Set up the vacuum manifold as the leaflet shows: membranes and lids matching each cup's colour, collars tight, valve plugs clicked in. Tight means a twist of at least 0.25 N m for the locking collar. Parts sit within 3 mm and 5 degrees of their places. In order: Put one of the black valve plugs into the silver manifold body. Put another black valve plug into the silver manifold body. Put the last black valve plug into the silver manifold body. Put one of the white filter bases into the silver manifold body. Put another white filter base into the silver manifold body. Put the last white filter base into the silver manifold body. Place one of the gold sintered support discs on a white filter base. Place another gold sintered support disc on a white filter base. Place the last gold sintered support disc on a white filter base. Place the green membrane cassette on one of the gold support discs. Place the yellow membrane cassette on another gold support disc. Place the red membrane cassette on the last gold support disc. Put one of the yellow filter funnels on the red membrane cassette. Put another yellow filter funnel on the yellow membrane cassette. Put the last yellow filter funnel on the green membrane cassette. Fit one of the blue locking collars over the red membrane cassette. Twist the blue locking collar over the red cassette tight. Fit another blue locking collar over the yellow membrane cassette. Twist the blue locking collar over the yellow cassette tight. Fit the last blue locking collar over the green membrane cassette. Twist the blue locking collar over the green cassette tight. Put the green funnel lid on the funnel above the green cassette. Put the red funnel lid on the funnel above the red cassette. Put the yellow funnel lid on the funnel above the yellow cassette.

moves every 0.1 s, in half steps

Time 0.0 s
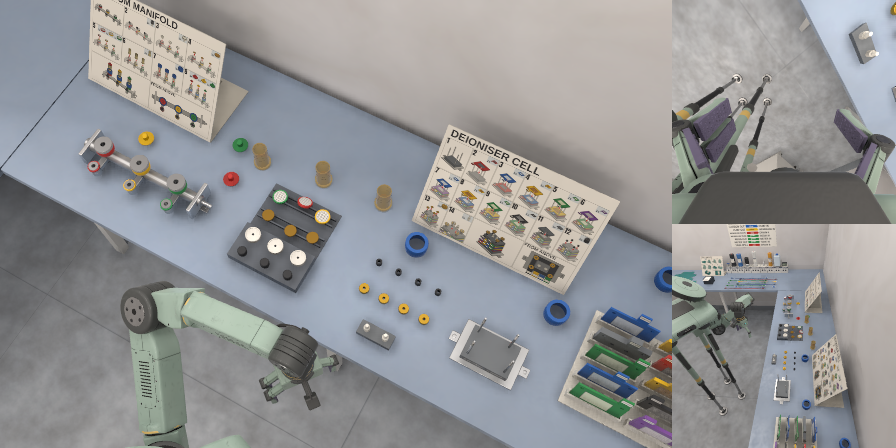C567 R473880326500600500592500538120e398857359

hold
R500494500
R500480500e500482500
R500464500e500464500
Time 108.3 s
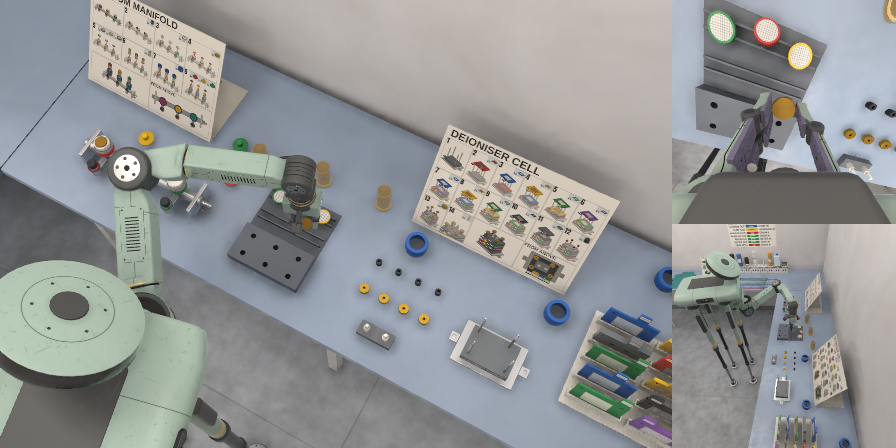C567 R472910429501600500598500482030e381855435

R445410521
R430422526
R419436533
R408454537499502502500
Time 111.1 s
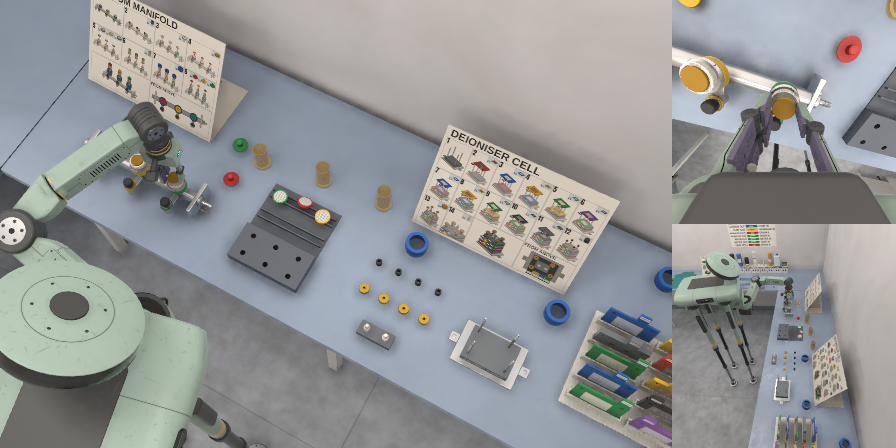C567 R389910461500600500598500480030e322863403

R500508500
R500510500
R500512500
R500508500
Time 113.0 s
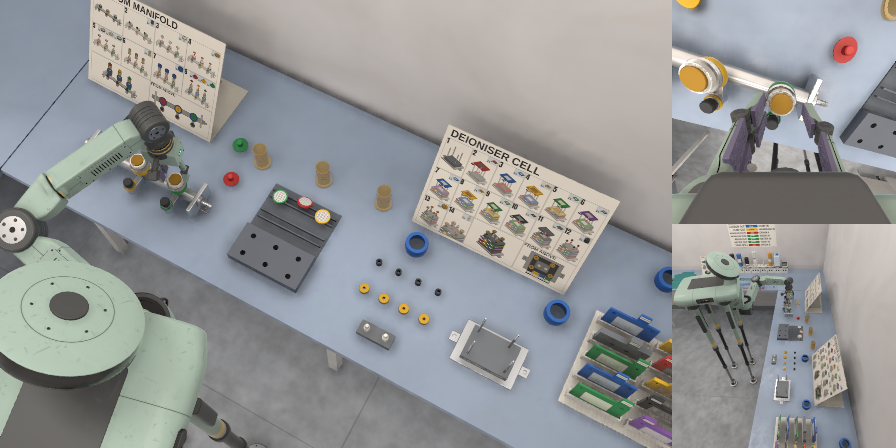C567 R392907461500600500598500480050e323862405

R588474495
R604490493
R610506493
R606516492
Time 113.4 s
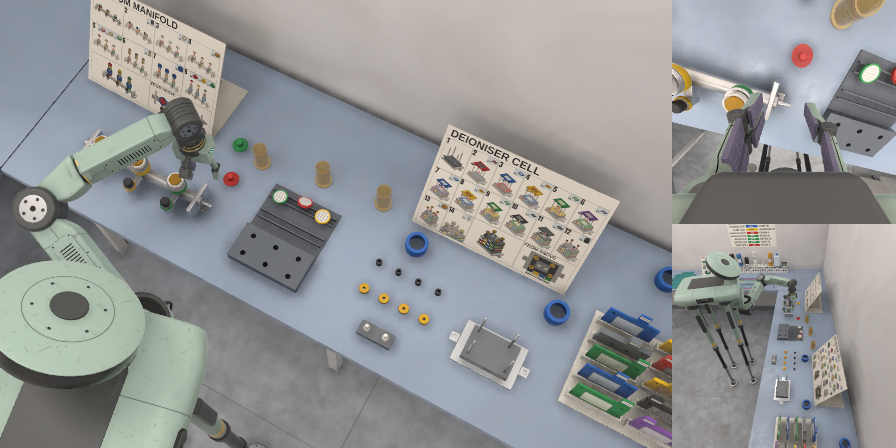C567 R412904460499600499598501480053e335858416

R608524493501500498500
R608530493
R604536493e575500544
R601542494
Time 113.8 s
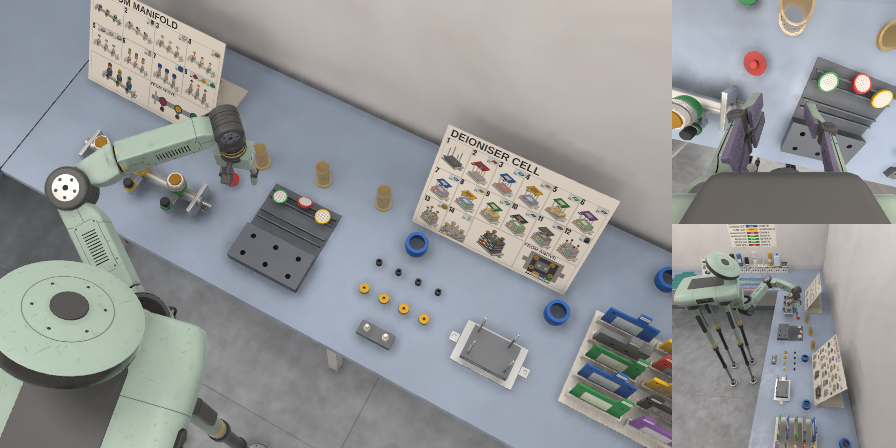C567 R435911458499600499598500480053e351858427

R590548494
R577554496
R557556496
R536550497
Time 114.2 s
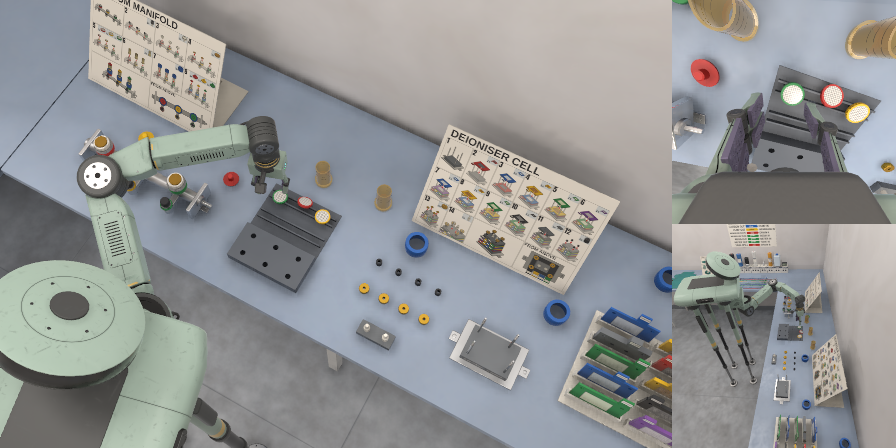C567 R452922457499600499598500480053e365862434

R518538498
R506524500
R502512501
hold
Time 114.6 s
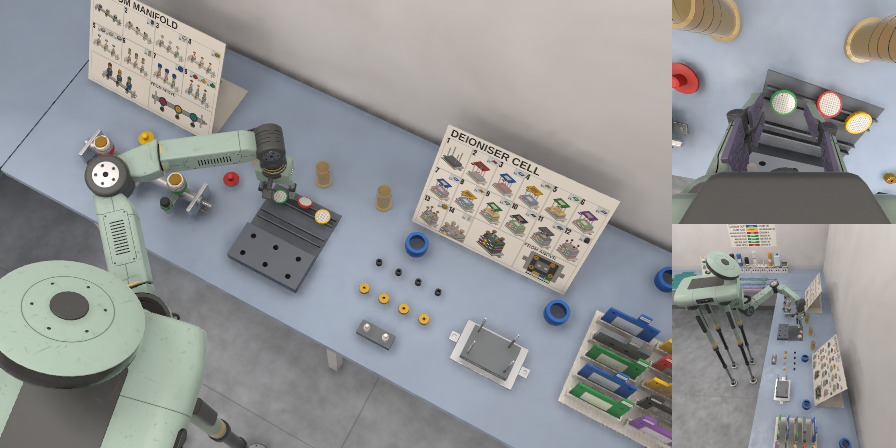C567 R454927457500600500598500480053e367865435

hold
hold
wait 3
R499506502
R497512501
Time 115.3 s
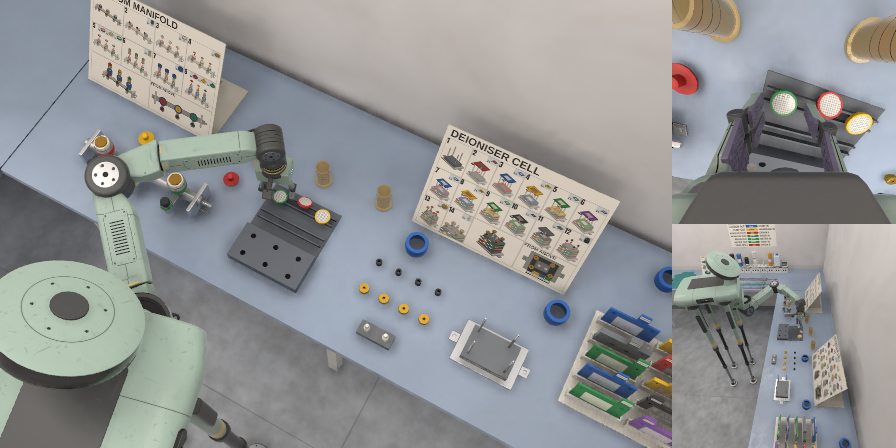C567 R454928457500600500598500480053e367865435

R498518499
R500522500
R500518500
R500512500
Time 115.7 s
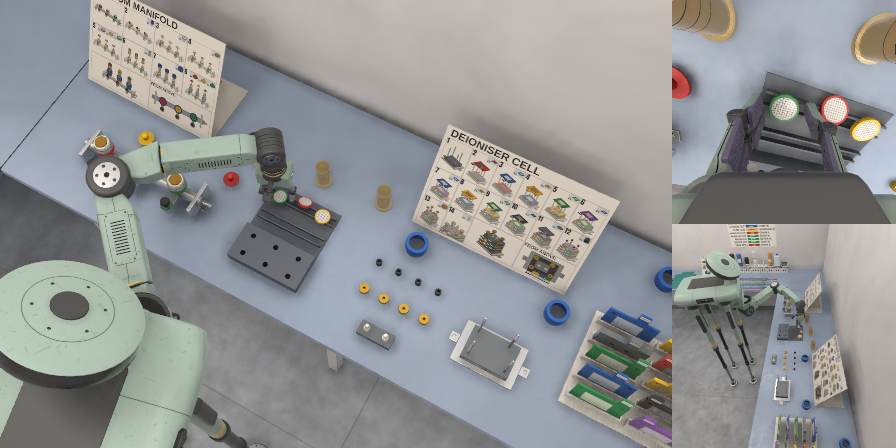C567 R454932457500600500598500480053e366867436

hold
hold
R500500500500500500483
hold
hold
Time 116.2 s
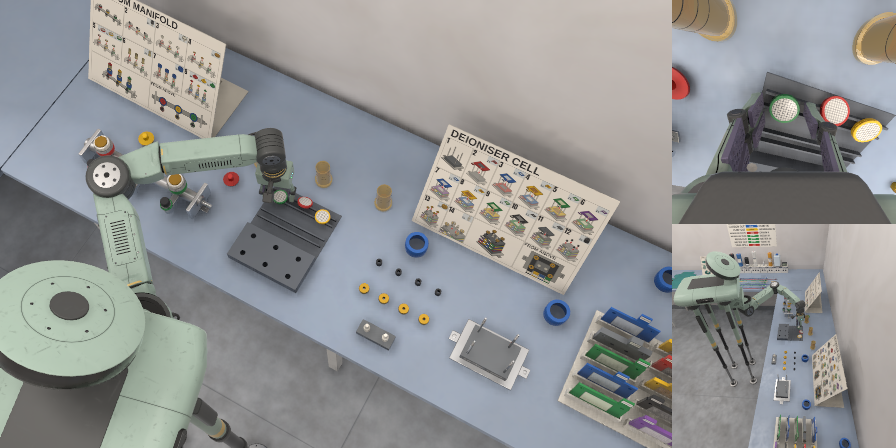C567 R454932457500600500598500480049e366867436

hold
hold
hold
hold
R500500500500500500496
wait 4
R500488500
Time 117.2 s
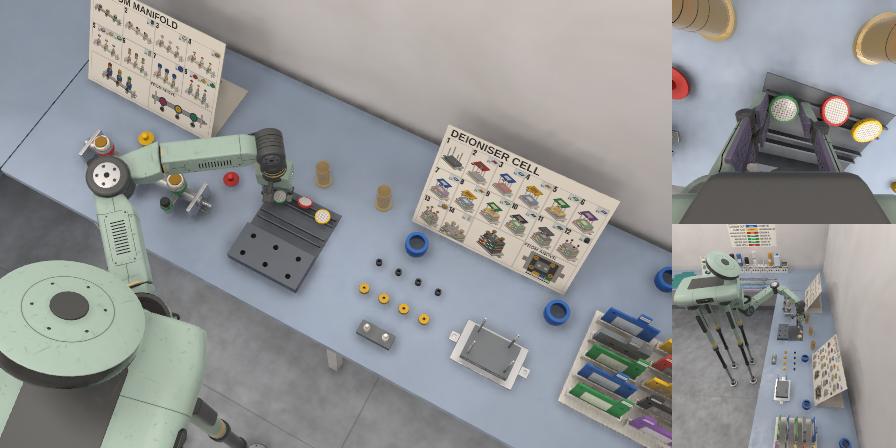C567 R454932457500600500598500480039e366867436

R496472500
R480450501
R461436502
R436432505
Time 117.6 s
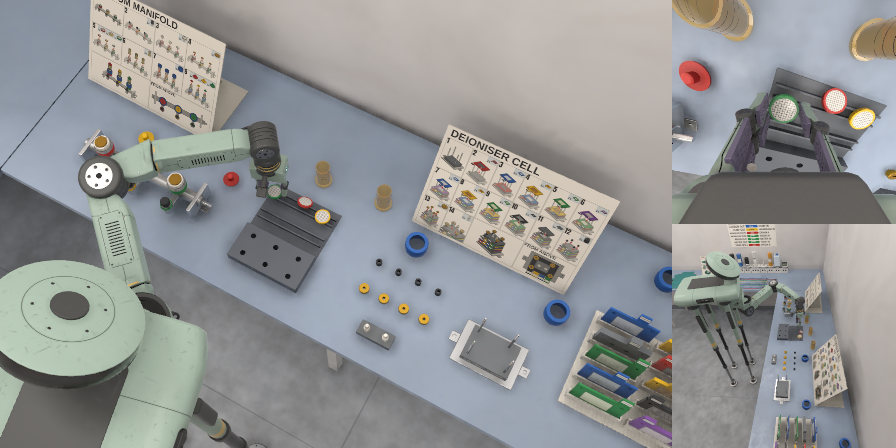C567 R450923457500600500598500480039e363862433

R419438505
R405446506
R401454507
R396462507
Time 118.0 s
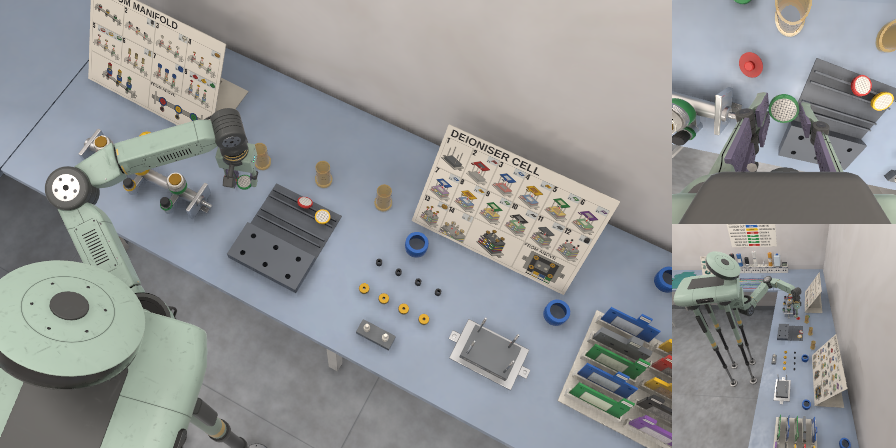C567 R431911458501600500598499480039e347858424

R396470507
R392476507
R392480507
R396488507
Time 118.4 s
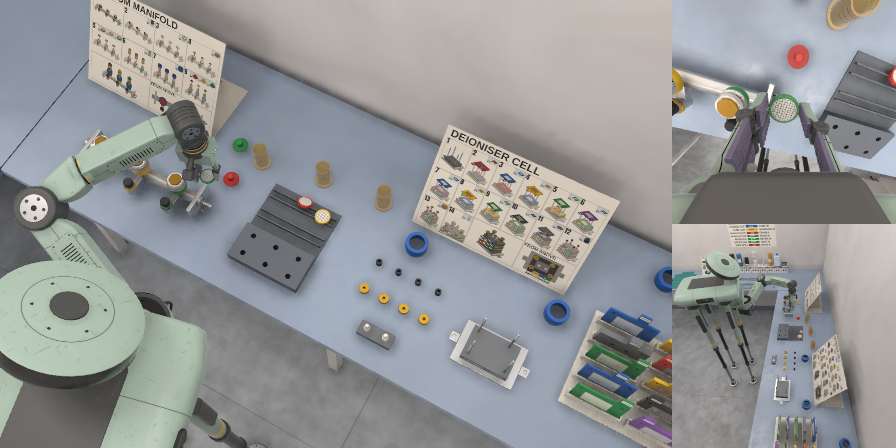C567 R409905460501600500598499480039e332859413

R405498506
R425508505e462506460
R443514504
R465516501
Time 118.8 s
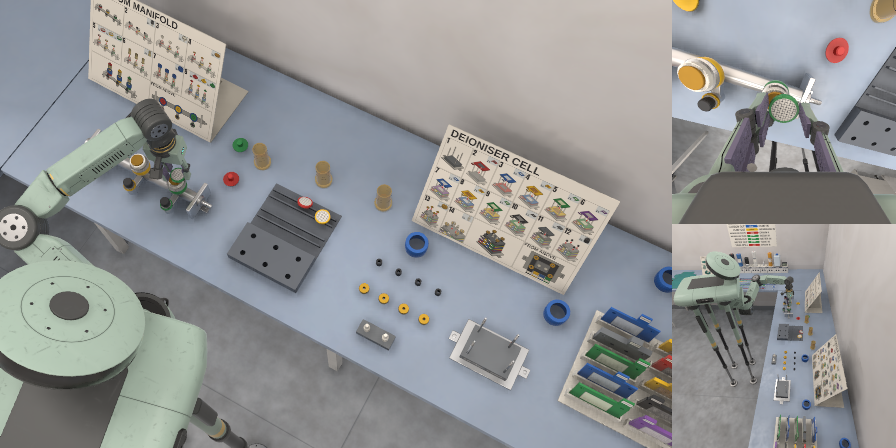C567 R392906461500600500598500480039e323861404

R484516502
R496510500
R500504500
hold
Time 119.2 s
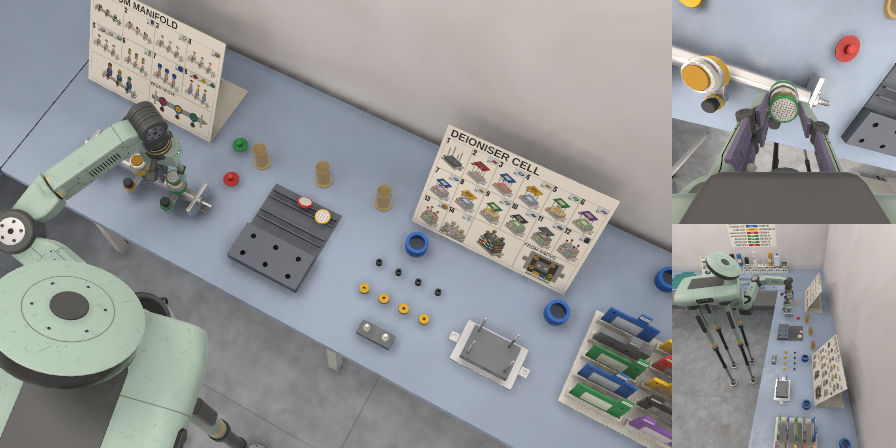C567 R389909461500600500598500480039e322862403

hold
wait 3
R500502500
R499506502
R499508502
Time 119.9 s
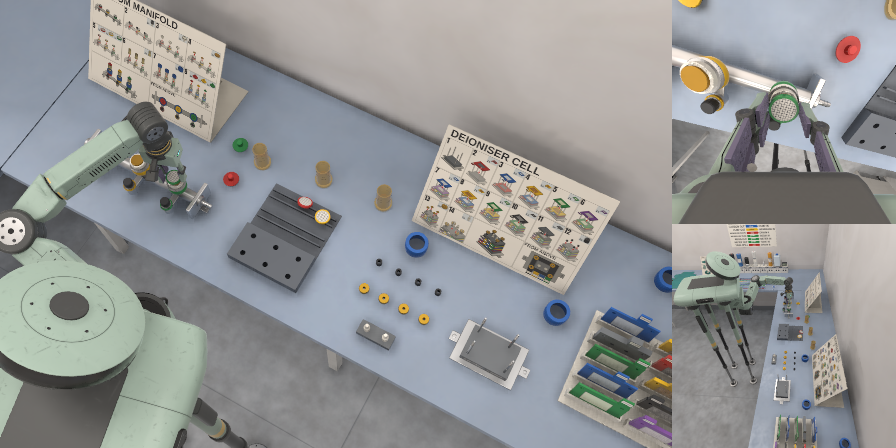C567 R389909461500600500598500480039e322863403

R500510500
R500512500
R500512500
R500508500
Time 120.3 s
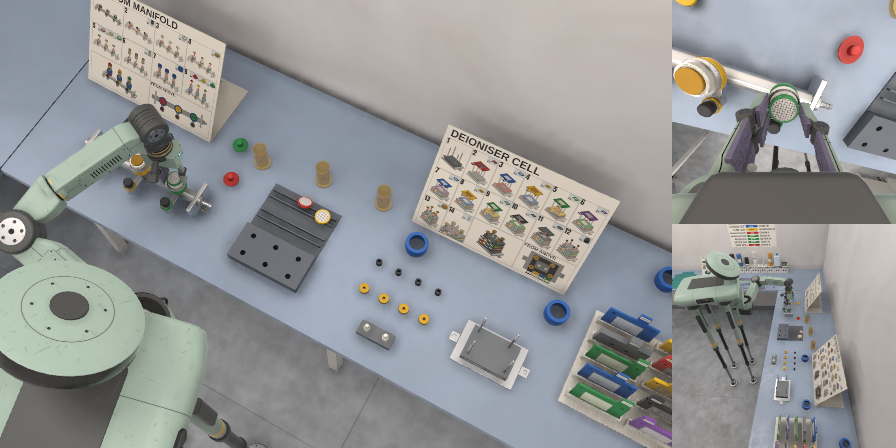C567 R389912461500600500598500480039e321864403

hold
hold
R500500500500500500513
hold
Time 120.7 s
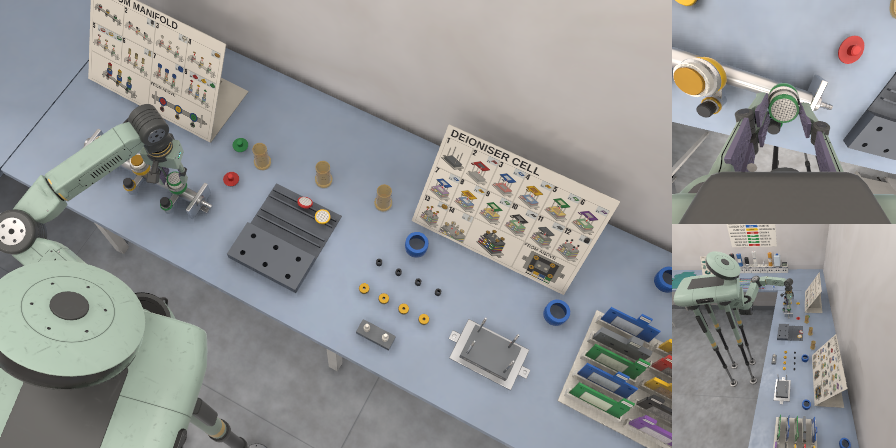C567 R389912461500600500598500480042e321864403

hold
hold
hold
hold
R503488499
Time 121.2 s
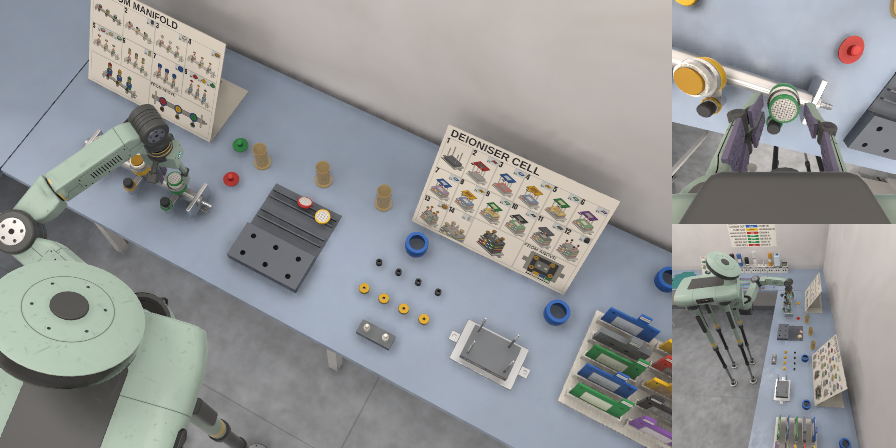C567 R389912461500600500598500480052e321864403

R510476497500498500500
R537468493500494500500
R569470488500490500500
R593480480500486500500
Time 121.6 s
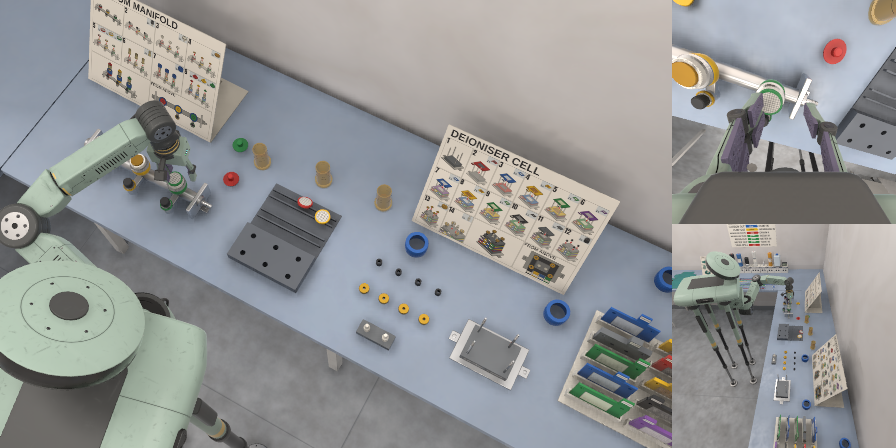C567 R397906459500600500599500484052e325860407

R607488477500484500500
R610498476500484500500
R609504478500484500500
R609510478501484498500
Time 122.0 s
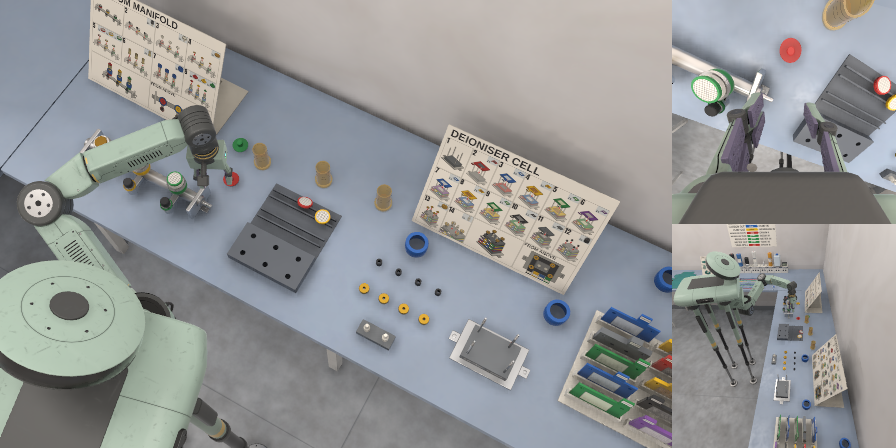C567 R420905455499600500600501496052e339854417

R607512477501484498500
R610514476501484498500e580510553
R607516477500484500500e585518552
R610522476501484498500e590510544
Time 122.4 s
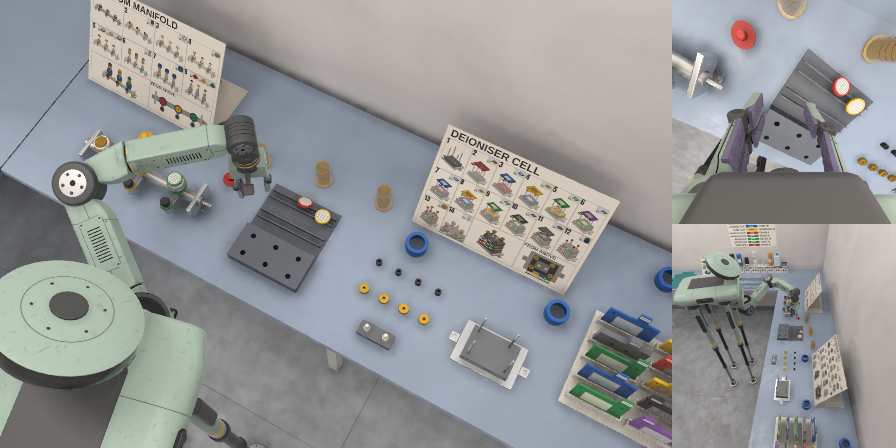C567 R444908450499600500600501508052e357855428

R605526479501486498500
R606530477501486498500
R605536479501484498500
R597542482501486498500
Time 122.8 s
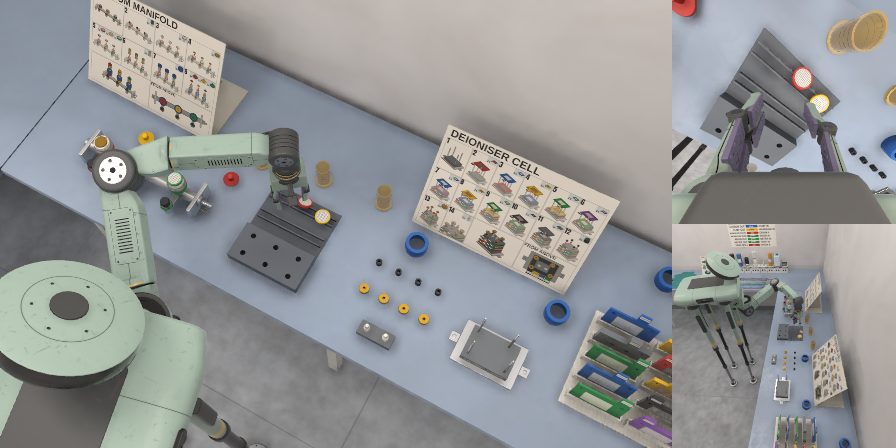C567 R466914445499600500598501519052e377856435

R586548484501488498500
R565550487501490498500
R544546491501494498500
R522536498
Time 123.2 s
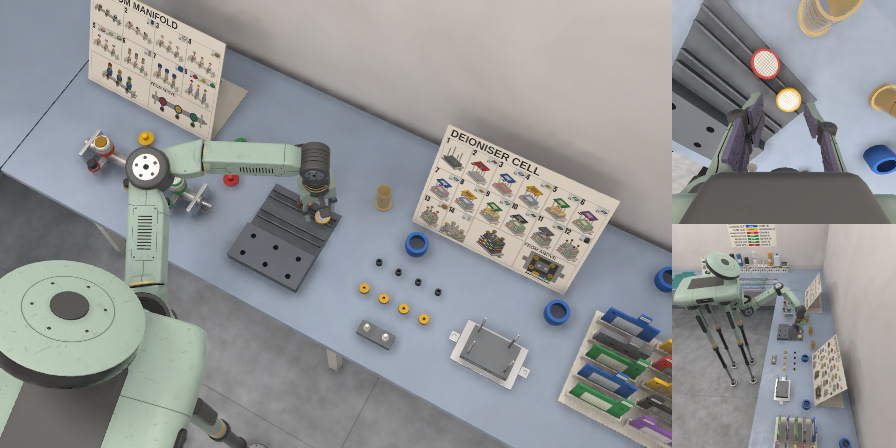C567 R481924442500600500596501526052e391860438

R509526499
hold
R498504499500500500500
hold
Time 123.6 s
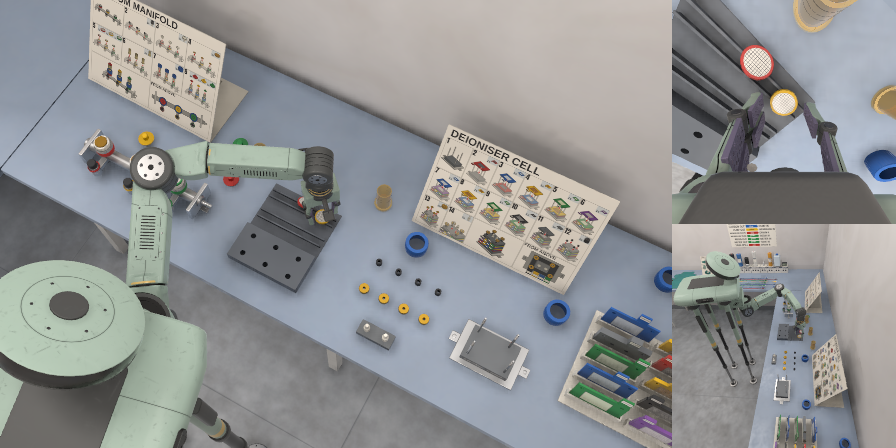C567 R482928442500600500596500527052e392862438

R500500500
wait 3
R500504500
R500512500
R500518500
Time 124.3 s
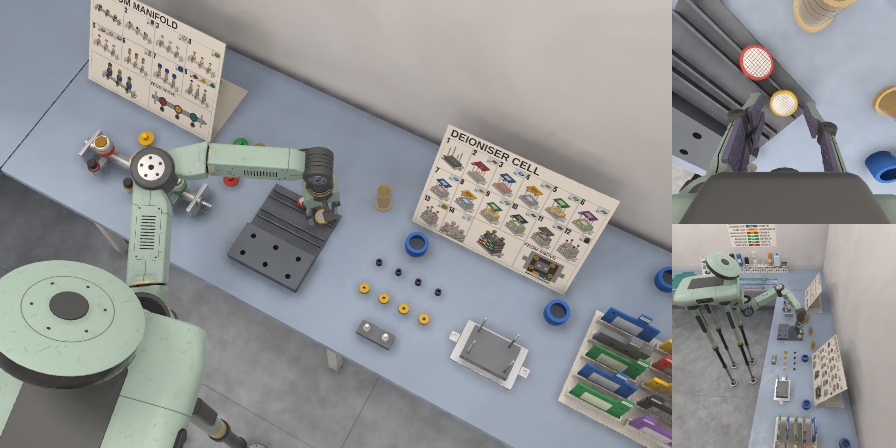C567 R482929442500600500596500527052e392862438

R500520500
R500516500
R500510500
hold
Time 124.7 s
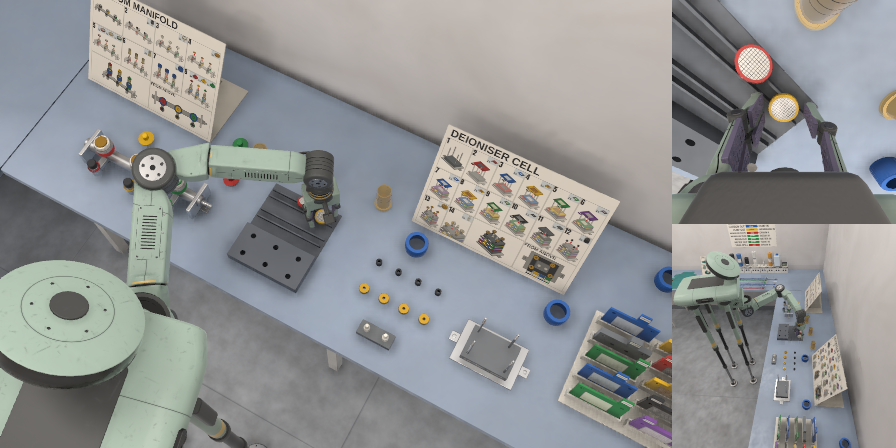C567 R482932442500600500596500527052e392864439

hold
R500500500500500500483
hold
hold
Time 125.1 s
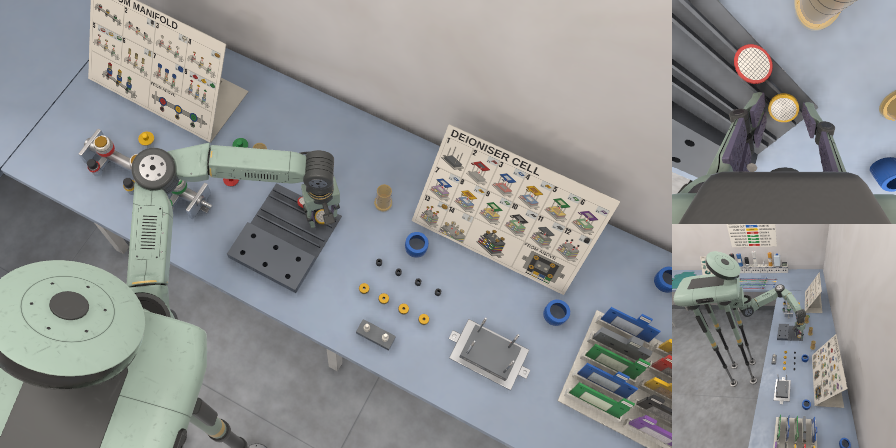C567 R482932442500600500596500527045e392864439

hold
hold
hold
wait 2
R500488500
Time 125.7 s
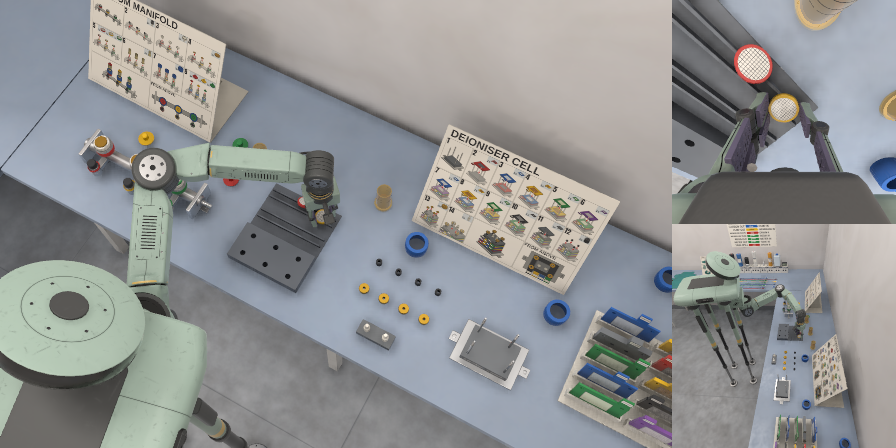C567 R482932442500600500596500527039e392864439

R497470501
R489444500
R480424496
R462410494500502500500
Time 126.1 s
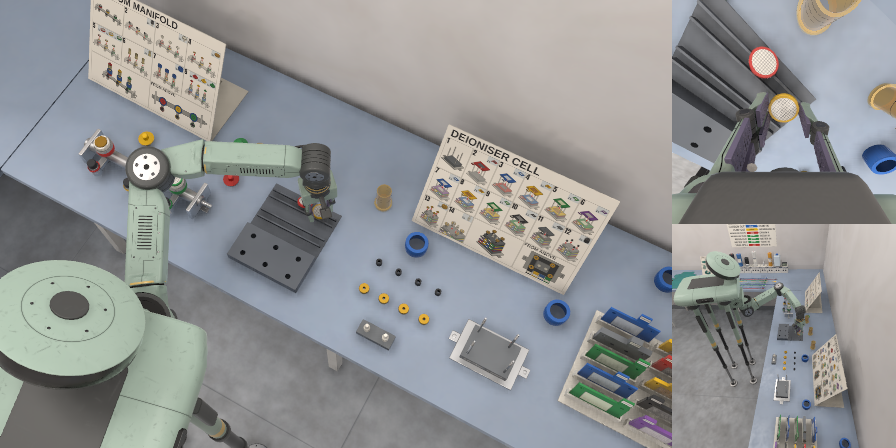C567 R480921442500600500596500527038e390858437

R445414492
R426424491499504502500e433490489
R414434490499506502500e423502489
R405446491497506501500
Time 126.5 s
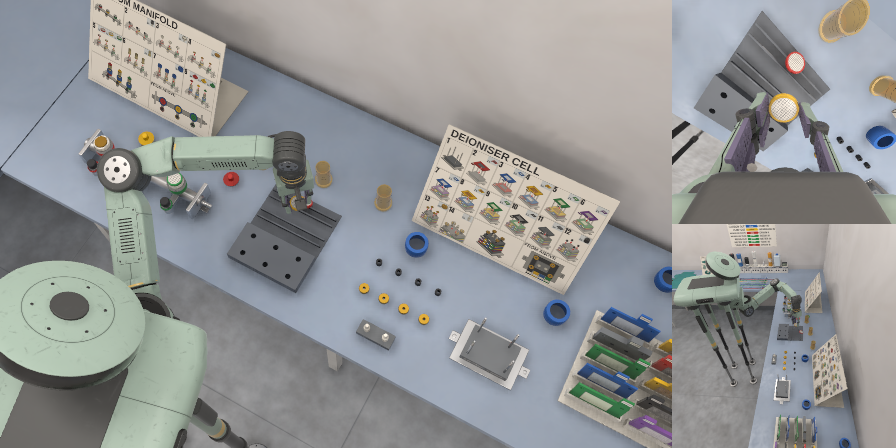C567 R465905440501600501597499524038e376854434

R398454492497506501500
R394466496499506502500
R390474500499506502500
R389480504499506502500e403496452
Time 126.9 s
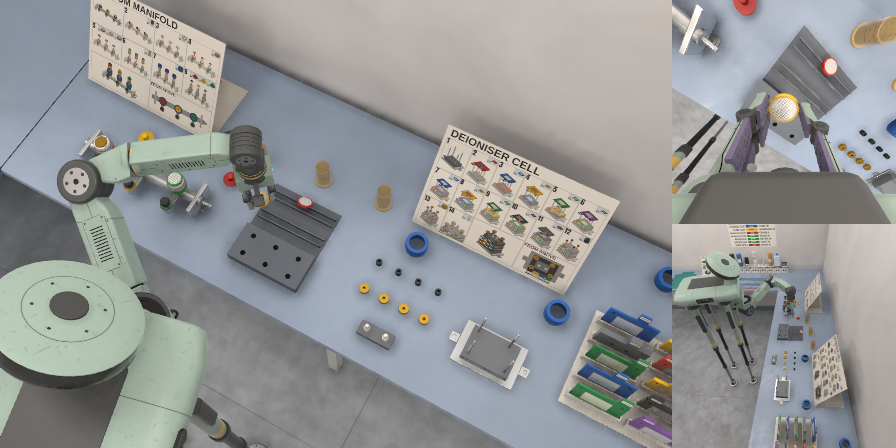C567 R443896439501600501598499519038e355854427

R388484508499506502500e407500447
R389490515497506501500e413516449
R390494524497508501500
R393500532499508502500e430516447
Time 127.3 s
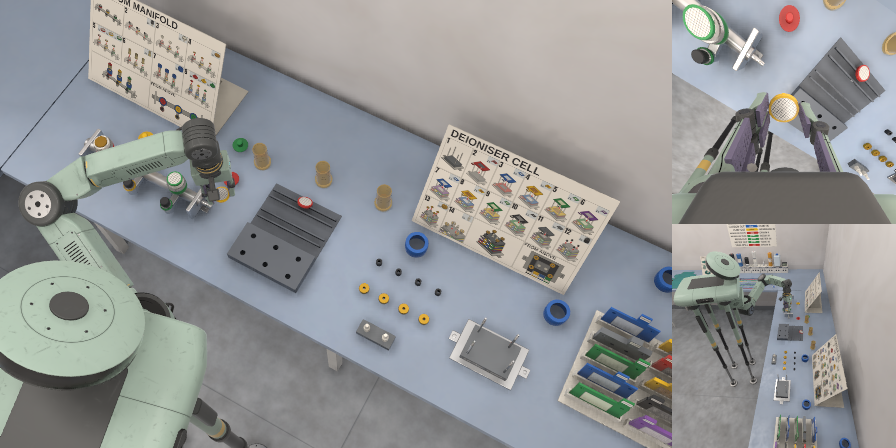C567 R420894442501600500599499514038e336857416

R393504538499506502500e434494433
R397506544499506502500e445492438
R399510549501506503500e455506450
R404514555502506501500e464504456
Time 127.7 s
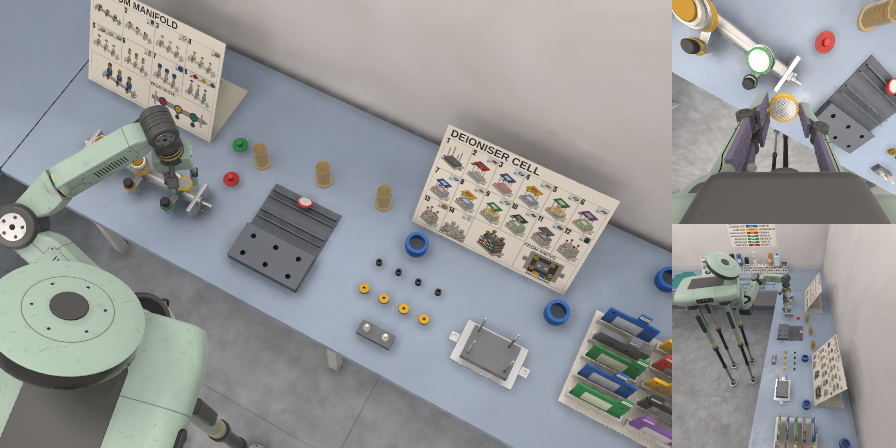C567 R398895450500600500600500510039e324857404

R406518560500506500500e472496461
R411520562499506502500e482502476
R415524565501506503500
R420528563502506501500
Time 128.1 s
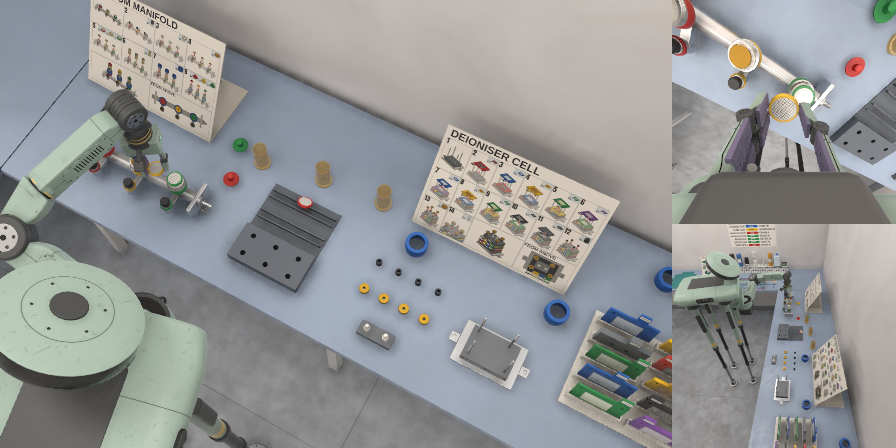C567 R379899463500600499600500505039e320859398

R426532559502504501500
R443532548502504501500
R460534538
R476528523
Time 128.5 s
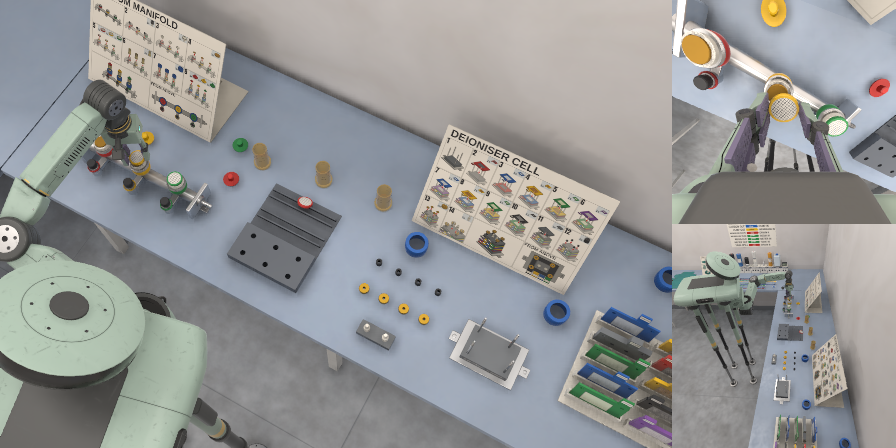C567 R365906474501600499600499502039e318864399

R489520511
R497510503
hold
hold
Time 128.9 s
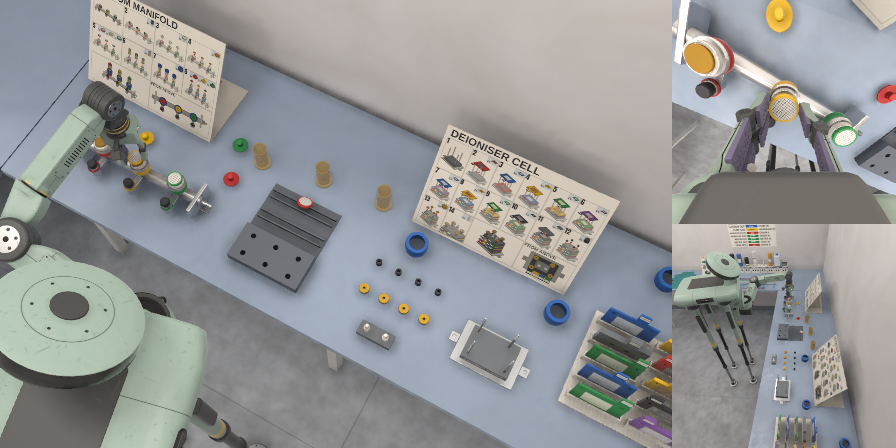C567 R364909475500600500600500502038e318866399

hold
R500500500500502500500
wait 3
R502502501
R502506501
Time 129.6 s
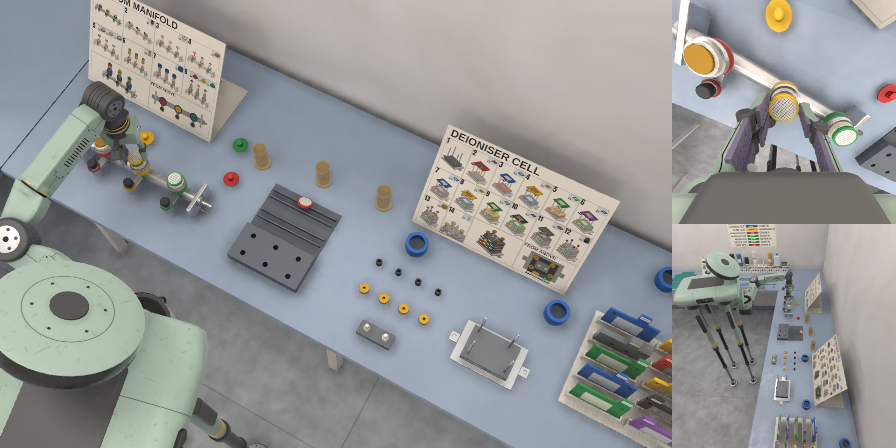C567 R364909475500600500600500501038e318866399

R500510500
R500512500
R500512500
R500510500
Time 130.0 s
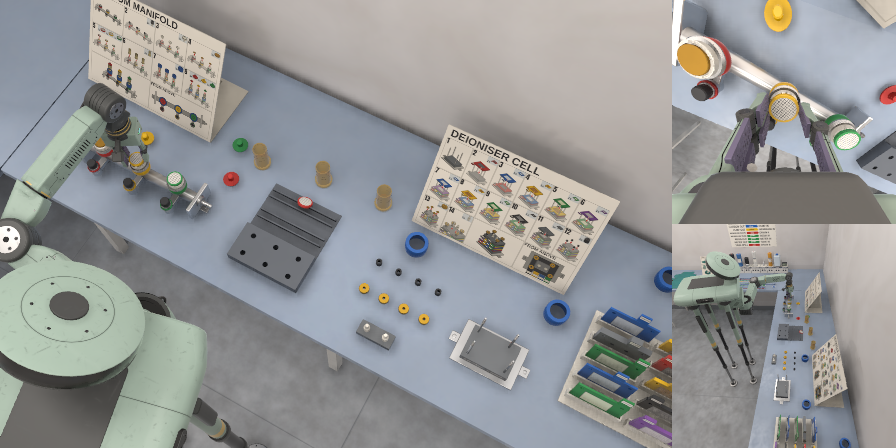C567 R364911475500600500600500501038e318867399

hold
hold
hold
R500500500500500500513
hold
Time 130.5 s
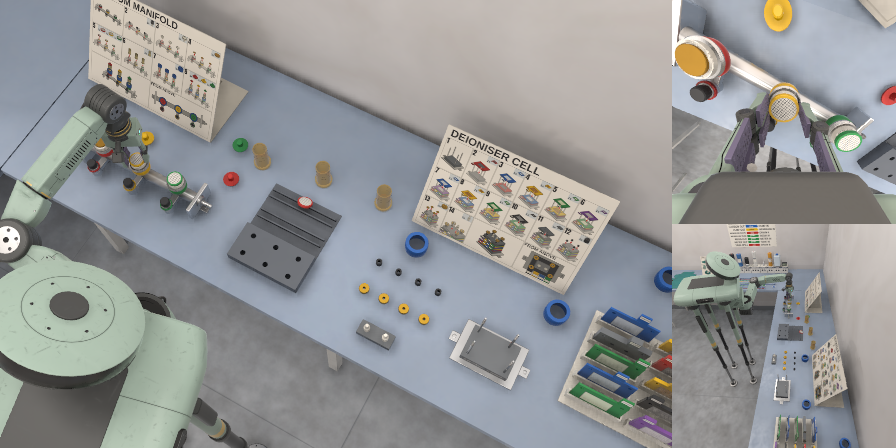C567 R364911475500600500600500501039e318867399

hold
hold
hold
hold
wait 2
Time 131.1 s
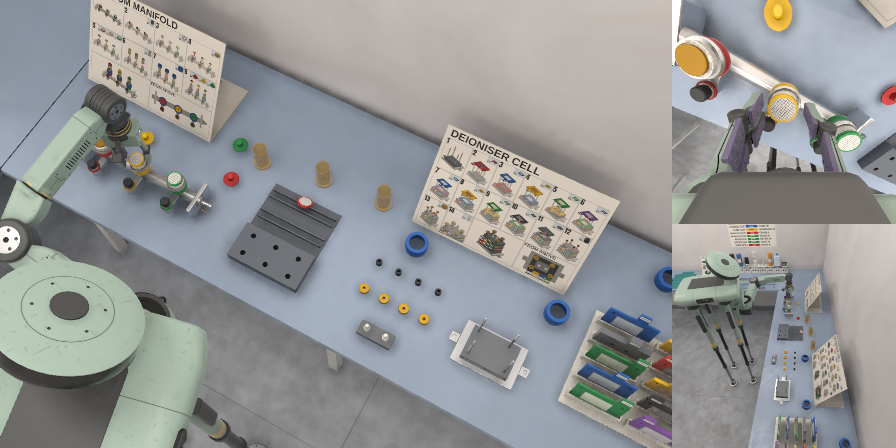C567 R364911475500600500600500501052e318867399

R502488501
R509474499
R538466491500504500500
R571468483500510500500
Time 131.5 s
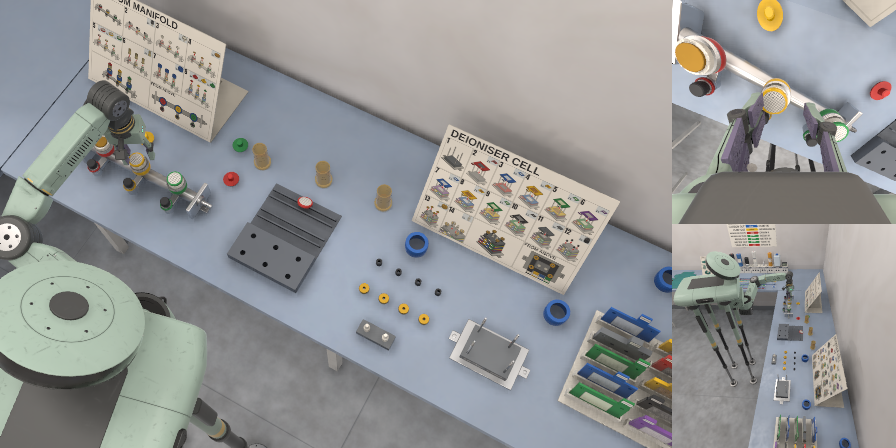C567 R369906474500600500600500499052e319865400

R597478477500514500500
R606488477500516500500
R613496475500516500500
R613502475500516500500
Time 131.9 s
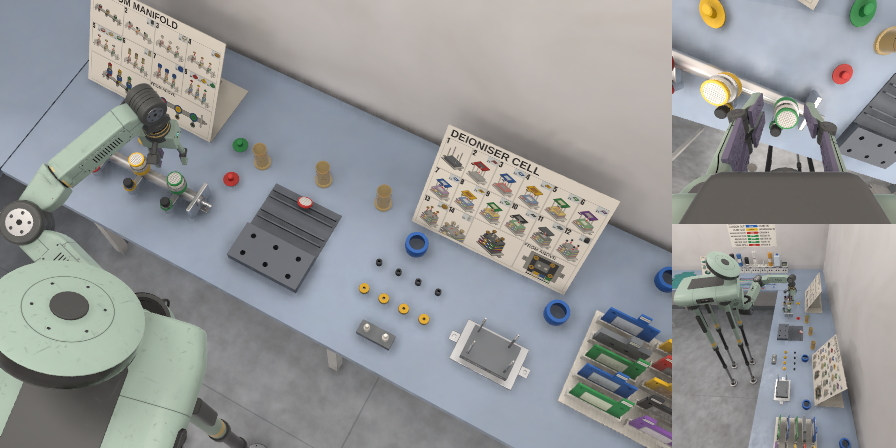C567 R392904469500600500599500488052e326862408

R613506475500516500500
R611508474498516499500
R608510475499514497500
R608514475501514498500
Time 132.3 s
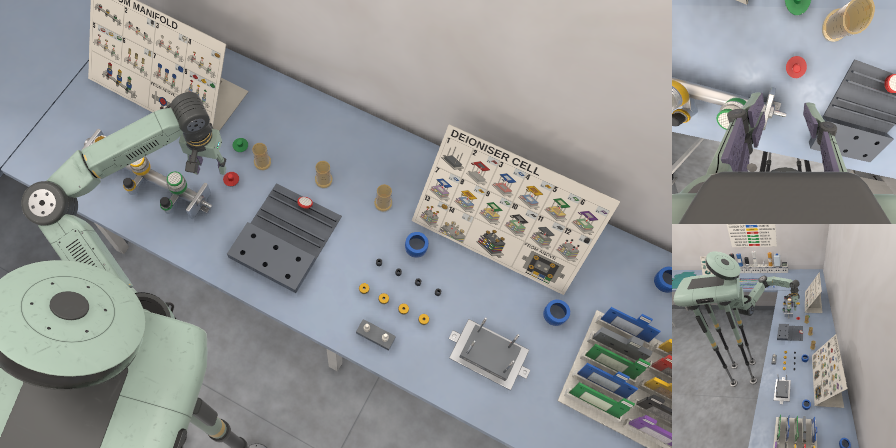C567 R416906464500600500597500477052e337861418

R610516476500516500500
R613518475500516500500
R608522475501516498500e575496540
R609526474501516498500
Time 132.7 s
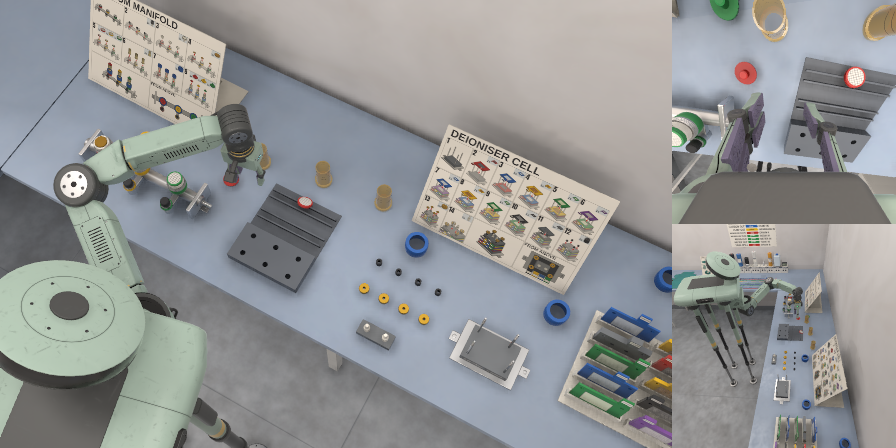C567 R439910458499600500594501465052e353860428

R606530477501514498500
R606536477501514498500
R597540477501514498500
R590546479501514498500
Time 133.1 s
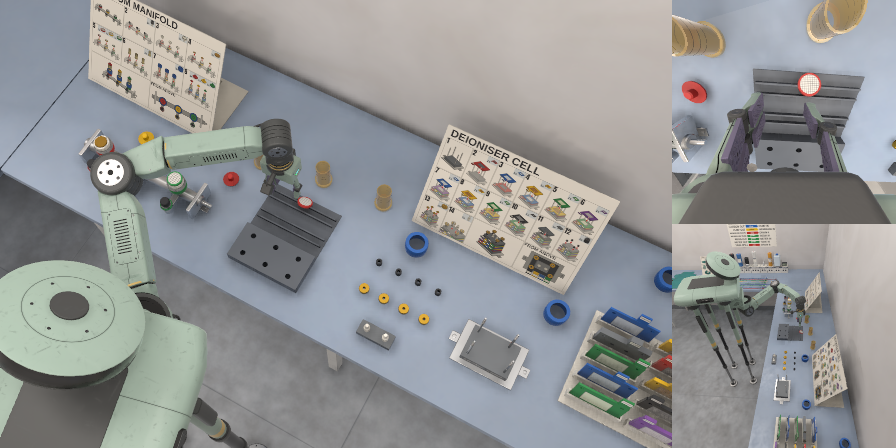C567 R461918454500600500589501455052e371862436

R565548487500510500500
R544546491500506500500
R523536496
R510526497
